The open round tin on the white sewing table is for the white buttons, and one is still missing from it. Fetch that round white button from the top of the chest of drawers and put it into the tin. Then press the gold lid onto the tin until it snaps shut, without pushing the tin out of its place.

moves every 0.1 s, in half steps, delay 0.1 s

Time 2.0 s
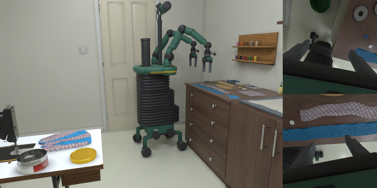C513 R667573797500600499538500407083e606461820 L656567899500600500528500404110e587465918

R503548588501488499500
R502548586500488500492
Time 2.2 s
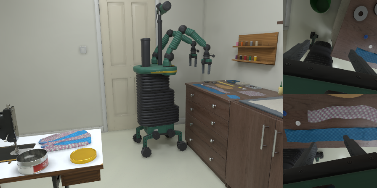C513 R668579807500600500543500409075e608461822 L656567899500600500528500404110e587465918

R503548585500486500500
R503550588501486499492
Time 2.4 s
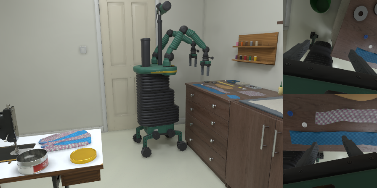C513 R668583813500600499545500411067e611462825 L656567898500600500528500404110e587465918

R503552585501486499500
R502556581500488500490
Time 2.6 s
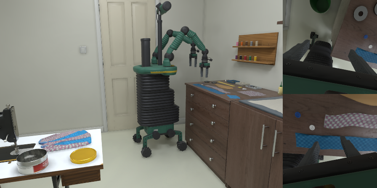C513 R669591825500600500551500414059e614464827 L656567899500600500528500404110e587465918

R503558571500488500500
R501560558501486499495
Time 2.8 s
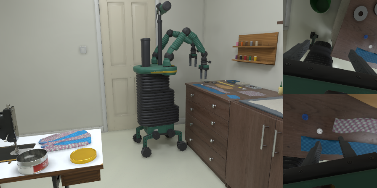C513 R669596831499600499554500416049e619467830 L656567899500600500528500404110e587465918

R500552541501486499500
R500540527501490499500
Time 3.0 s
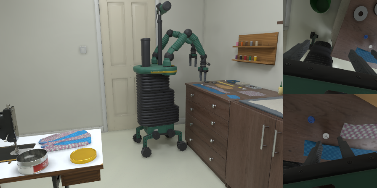C513 R669604839499600500559500420044e623471833 L656567899500600500528500404110e587465918

R498522514
R497506506
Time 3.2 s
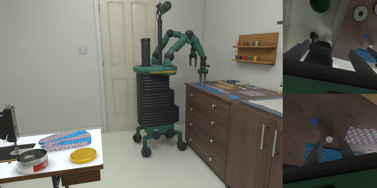C513 R670608841499600500562500421044e627473834 L656567899500600500528500404110e587465918

hold
hold
